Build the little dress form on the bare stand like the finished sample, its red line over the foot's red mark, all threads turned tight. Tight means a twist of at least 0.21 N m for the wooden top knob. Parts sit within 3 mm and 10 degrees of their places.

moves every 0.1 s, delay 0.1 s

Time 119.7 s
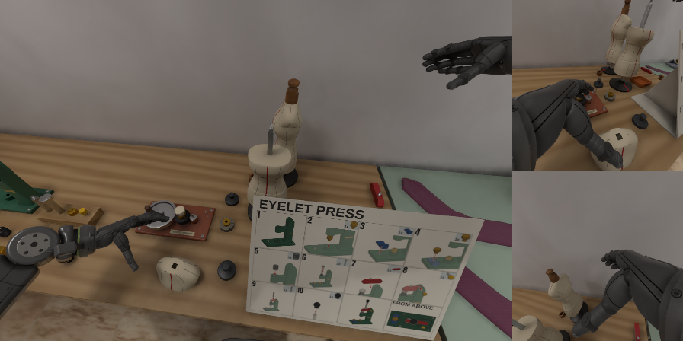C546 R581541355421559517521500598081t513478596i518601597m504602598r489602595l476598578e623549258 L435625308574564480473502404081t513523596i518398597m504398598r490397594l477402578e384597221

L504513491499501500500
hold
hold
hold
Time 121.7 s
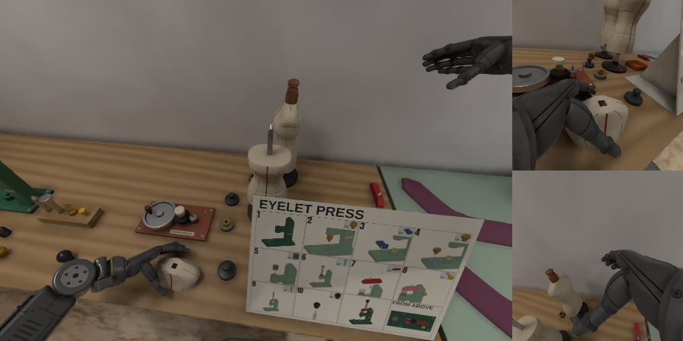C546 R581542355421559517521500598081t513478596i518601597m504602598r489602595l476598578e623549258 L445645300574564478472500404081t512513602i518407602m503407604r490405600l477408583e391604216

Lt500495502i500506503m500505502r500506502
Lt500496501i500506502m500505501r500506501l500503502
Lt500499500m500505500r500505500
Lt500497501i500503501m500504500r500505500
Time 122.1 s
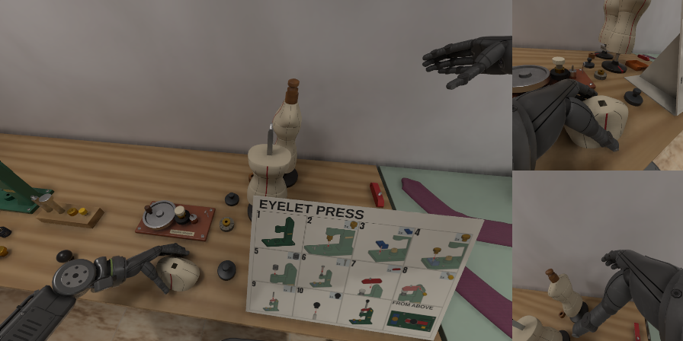C546 R581542355421559517521500598081t513478596i518601597m504602598r489602595l476598578e623549258 L445645300574564478472500404081t512508604i518413605m503413605r490413602l477414587e391604216

Lt500496501i500506501m500505500r500505500l500503502
Lt500497500i500506500m500505500r500505500l500504502
Lt500497500m500505500r500505500
Lt500497499i500503499m500505500r500505500l500503501
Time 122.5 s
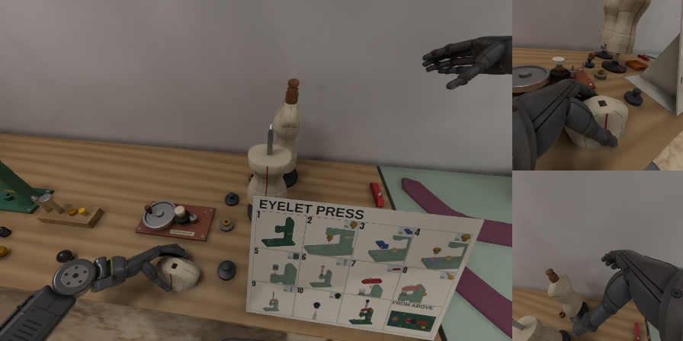C546 R581542355421559517521500598081t513478596i518601597m504602598r489602595l476598578e623549258 L445645300574564478472500404071t512503605i517420606m504419605r490419602l477418589e391604216

Lt500496500i500505500m500505500r500505500l500502501
Lt500496500i500506500m500505500r500505500
Lt500495500i500506500m500505500r500505500l500506502
Li500506500m500505500r500505500l500503501
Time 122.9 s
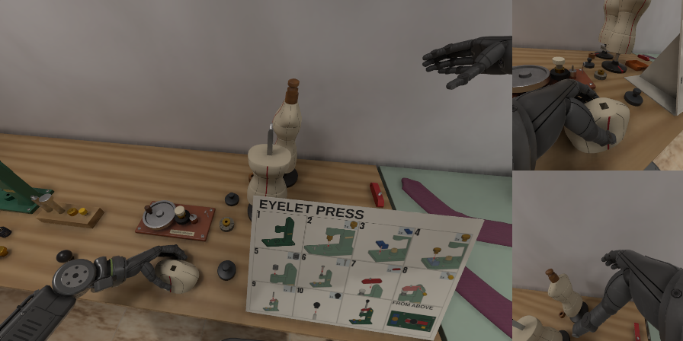C546 R581542355421559517521500598081t513478596i518601597m504602598r489602595l476598578e623549258 L445645300574564478472500404061t512499605i517426605m504425605r490425602l477420590e391604216

Lt500496500i500506500m500505500r500505500l500503501
Lt500501500i500505500m500505500r499500500l500506501
Li500505500m500502500r500499500l500507501
Li500505500m500499500l500506500
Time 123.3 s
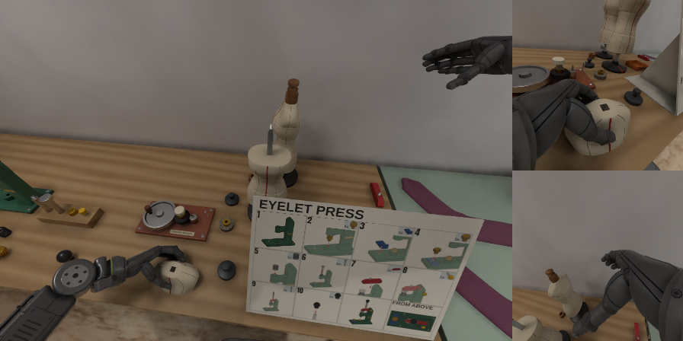C546 R581542355421559517521500598081t513478596i518601597m504602598r489602595l476598578e623549258 L445645300574564478472500404054t513498605i517432605m504430605r489427602l477427592e391604216

Li500505500l500504500
Lt500498500i501500500m500501500l500505500
Lt501483500i500506499m500505499r500502500
Lt502468497i500513498m500509499r500504500l500501500
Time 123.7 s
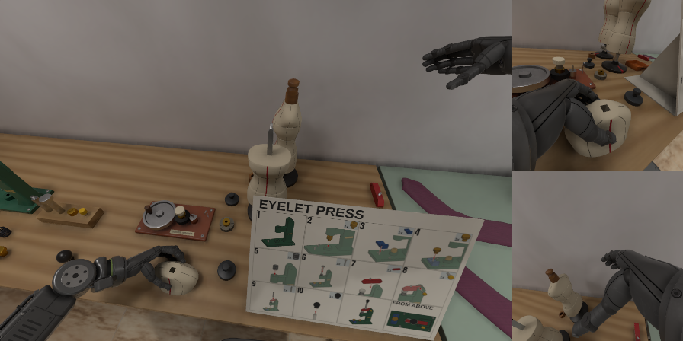C546 R581542355421559517521500598081t513478596i518601597m504602598r489602595l476598578e623549258 L445645300574564478472500404054t513499604i518435605m504429605r490426602l477433592e391604216

Lt502460493i499519496m500510498r500505500l500502500
Lt501463492i499519495m500510498r500505500l501503500
Lt501462491i499521494m500512497r500505500l501504500
hold
hold
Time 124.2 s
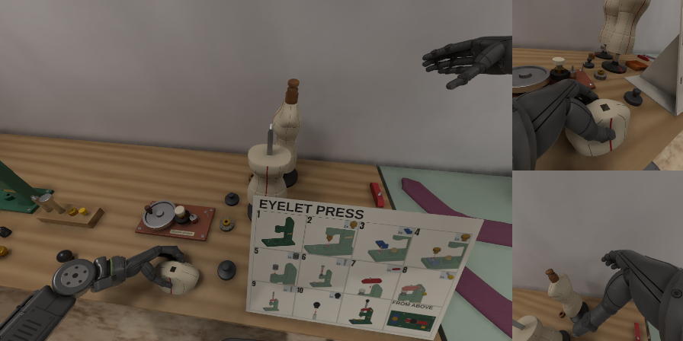C546 R581542355421559517521500598081t513478596i518601597m504602598r489602595l476598578e623549258 L445645300574564478472500404049t514495605i518436605m503432605r490429602l477433592e391604216

Lt500462491m500511498l501504500
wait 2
L501487501
L503473503
L508456507
L513445512
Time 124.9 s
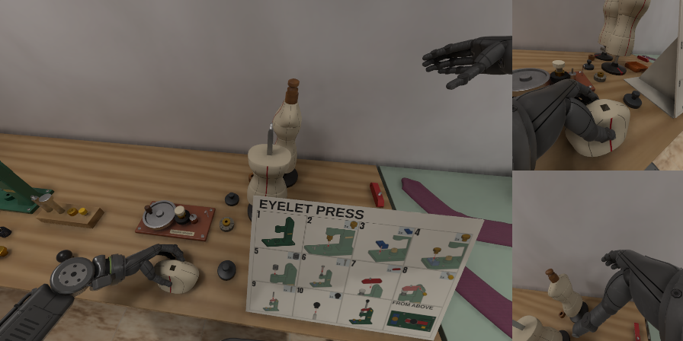C546 R581542355421559517521500598081t513478596i518601597m504602598r489602595l476598578e623549258 L445641301573564478472500404048t514495605i517436605m503432605r489430602l476434592e390603217

L518438516
L521436519t499462491i500520495r500505499e477485534
L523436521
L524437522
